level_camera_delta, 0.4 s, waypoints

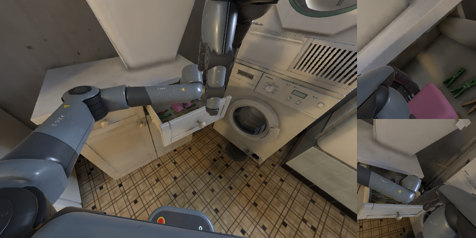R 50 97 172, 0 100 0, 12 0 99, 96, tips 17 -13 122, 29 106 123, 6 107 125, -18 107 121. L 12 415 515, -1 100 -1, 50 -1 -86, 48, tips 17 -10 124, 26 -76 125, 6 -73 125, -15 -70 122. Camera 516, 0 74 68, 100 0 0

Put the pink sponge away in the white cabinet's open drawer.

R500500500500500500500t500500500i500500500m500500500r500500500 L502537505500499500484t500494500i500503500m500501500r500502499
